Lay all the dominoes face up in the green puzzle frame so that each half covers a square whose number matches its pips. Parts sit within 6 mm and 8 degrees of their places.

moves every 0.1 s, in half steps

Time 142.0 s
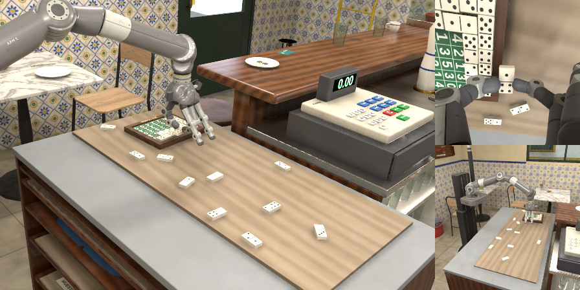C526 R479668618502600502584499446017t500477658i530613667m500518660r470613667e392572576

R473492564502402493500
R473496564501402492500
R472498565501402492500
R471498563501402492500
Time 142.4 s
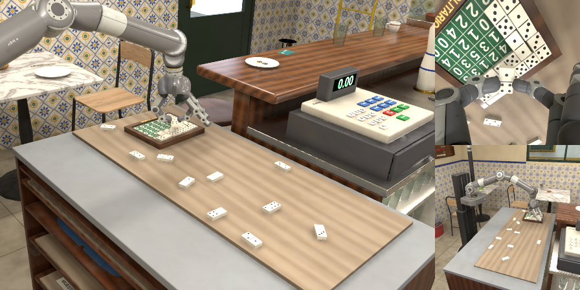C526 R473666633505600505598494519017t500477658i530613667m500518660r470613667e391570576

R474500561499406490500e494508508
R479504548499424493500
R484506536499446496500
R493502517500472497500
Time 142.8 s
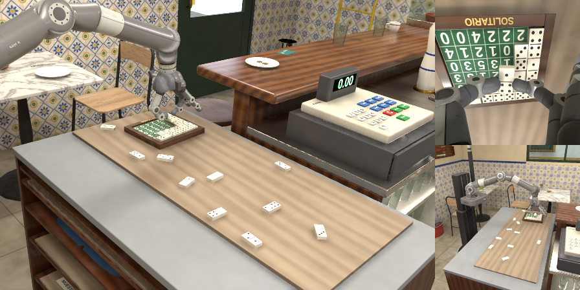C526 R468667643507599508573490568017t500477658i530613667m500518660r470613667e390573577

R498500504
hold
hold
R499516499502500496500i500501499m500497499r500501499
